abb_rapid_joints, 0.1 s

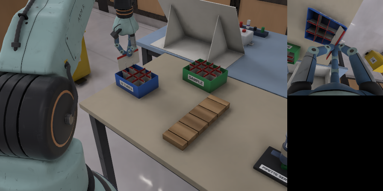R joints -36 56 63 -1 55 -47, 521 393 142, 1 5 -100, 13 99 5, 0, tips 0 -11 145, 6 2 147, -5 2 147. Torso joints 308. Camera -101 -343 644, 55 59 -60, 70 -72 -6
MoveAbsJ [-35.5,55.7,62.9,-1.0,55.0,-46.6], vmax, fine, tool0;
g_MoveTo 0.0;
Set_thumb [0.0,-11.0,145.4];
Set_index [6.0,1.6,146.9];
Set_middle [-4.8,1.7,146.5];
Set_torso [307.9];

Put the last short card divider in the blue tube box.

MoveAbsJ [-35.4,56.4,62.6,-0.5,54.3,-51.5], vmax, fine, tool0;
g_MoveTo 1.8;
Set_thumb [0.0,-1.3,140.2];
Set_index [-11.1,-6.2,135.6];
Set_middle [11.4,-6.2,135.4];
